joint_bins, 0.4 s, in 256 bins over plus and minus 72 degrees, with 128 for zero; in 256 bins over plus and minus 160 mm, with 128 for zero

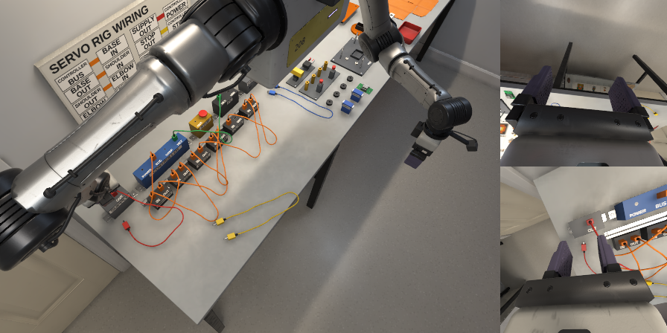R joints -32 83 -91 109 -26 -21 122, -234 -472 949, -40 11 -91, 17 98 4, 44. L joints 11 25 -32 104 27 -99 36, 403 197 944, 0 0 -100, 0 -100 0, 94. Torso joints 572. Base. Camera 339 -540 1760, -32 40 -86, 79 61 0

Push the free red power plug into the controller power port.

159 130 108 125 211 136 56 119 128 128 128 128 128 128 128 255 128 128 128 128
